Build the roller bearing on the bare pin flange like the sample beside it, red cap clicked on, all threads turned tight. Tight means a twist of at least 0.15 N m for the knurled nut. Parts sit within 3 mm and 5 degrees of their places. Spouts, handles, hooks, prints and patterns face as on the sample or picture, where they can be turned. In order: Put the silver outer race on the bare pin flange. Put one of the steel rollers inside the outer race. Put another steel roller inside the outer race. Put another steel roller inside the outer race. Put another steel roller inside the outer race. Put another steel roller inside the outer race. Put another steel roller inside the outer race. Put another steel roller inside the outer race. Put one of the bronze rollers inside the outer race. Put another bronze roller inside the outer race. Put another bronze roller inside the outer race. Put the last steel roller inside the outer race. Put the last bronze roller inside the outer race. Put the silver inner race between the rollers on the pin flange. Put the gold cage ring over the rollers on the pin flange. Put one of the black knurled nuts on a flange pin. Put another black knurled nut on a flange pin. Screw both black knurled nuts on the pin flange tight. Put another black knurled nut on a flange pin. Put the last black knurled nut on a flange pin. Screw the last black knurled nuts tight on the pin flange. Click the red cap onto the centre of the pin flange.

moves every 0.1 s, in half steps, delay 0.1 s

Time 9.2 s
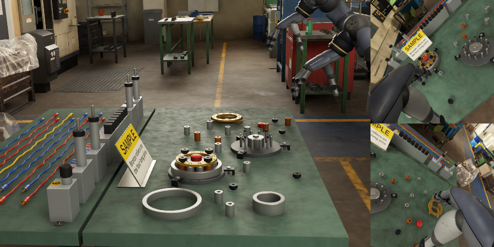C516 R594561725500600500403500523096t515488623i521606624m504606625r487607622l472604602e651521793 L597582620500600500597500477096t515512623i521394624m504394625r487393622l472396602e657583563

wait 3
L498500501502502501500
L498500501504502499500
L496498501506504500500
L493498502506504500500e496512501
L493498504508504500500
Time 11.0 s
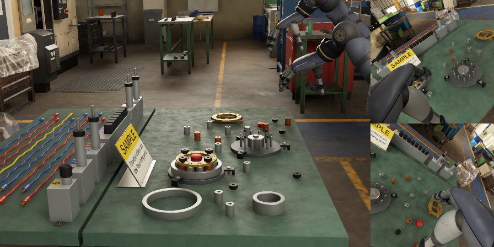C516 R594561725500600500403500523096t515488623i521606624m504606625r487607622l472604602e651521793 L588579627501595532590513458096t515512623i521394624m504394625r487393622l472396602e652593566

L473488521521514506500e476520510
L473486523521514506500e474518511
L472484525521516506500e471518513
L470482527521516508500e469514514
L468480531520516510500e467512515
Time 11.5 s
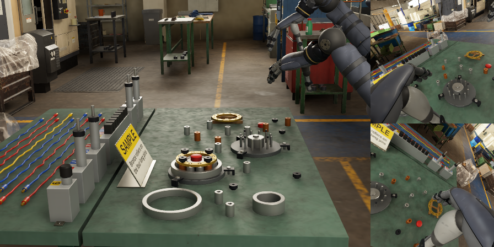C516 R594561725500600500403500523096t515488623i521606624m504606625r487607622l472604602e651521793 L580574634501587550582528449096t515512623i521394624m504394625r487393622l472396602e645597569

L467480534519516507500e462512516
L467482536517514507500e460506518
L470488541514516508500e461508520
L473502551509518507500e458510523
L477516560501520504500
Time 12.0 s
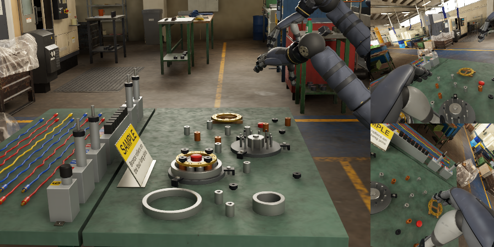C516 R594561725500600500403500523096t515488623i521606624m504606625r487607622l472604602e651521793 L571572647506580560569541440096t515512623i521394624m504394625r487393622l472396602e634599574

L481526565495520505500
L488530571492522506500e457500527
L494528573490522506500e456496529
L497524570490522507500e456490529
L499524570487522509500e459484528
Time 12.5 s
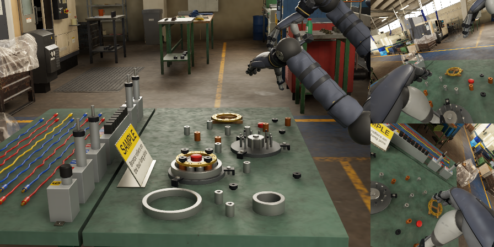C516 R594561725500600500403500523096t515488623i521606624m504606625r487607622l472604602e651521793 L568578665513585552554538425096t515512623i521394624m504394625r487393622l472396602e620599583

L502522567485522508500e458478530
L505518564485520508500e460476530
L506516560483520510500e463470529
L508512554480520511500e462466533
L510508546480518511500e466468532
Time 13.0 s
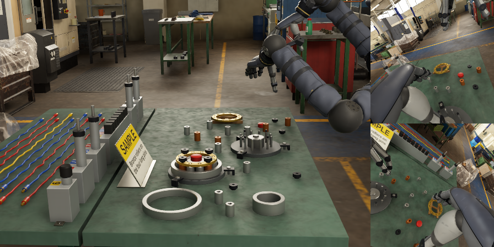C516 R594561725500600500403500523096t515488623i521606624m504606625r487607622l472604602e651521793 L569584681514593534534528410096t515512623i521394624m504394625r487393622l472396602e609591592

L509508540480516511500e471462527
L507506535480514511500e473460528
L506504529480514511500e479462523
L506504524482512512500e481462524
L503504520485510510500e487470517
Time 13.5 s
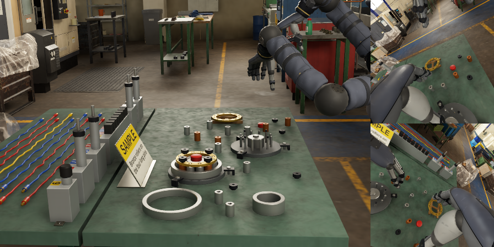C516 R594561725500600500403500523096t515488623i521606624m504606625r487607622l472604602e651521793 L571586690507599512517511402096t515512623i521394624m504394625r487393622l472396602e602580599

Re500498500 L502502515485508508500e489470518
L501502511487506509500e492470514
L502502509490506507500e495476509
L502500507492504506500
L501500504493502504500
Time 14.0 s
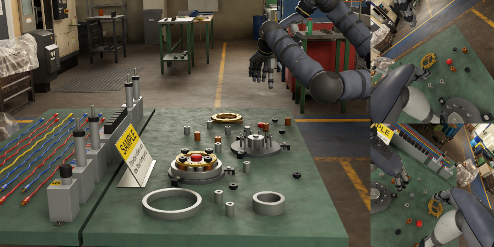C516 R594561725500600500403500523096t515488623i521606624m504606625r487607622l472604602e651521793 L571587693501600502512502401096t515512623i521394624m504394625r487393622l472396602e600574603

hold
hold
L500500500
hold
Re498494501 Le501492498
hold
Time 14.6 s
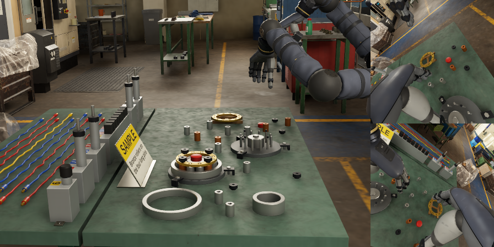C516 R594561725500600500403500523096t515488623i521606624m504606625r487607622l472604602e651521793 L571587693500600500511500401096t515512623i521394624m504394625r487393622l472396602e599573603

Re497488503 L500502500e501490496
R500502500e496486505 Le502490494
Re495482505 Le504486495
Re495480505 Le504486495
Re493478504 Le504482493
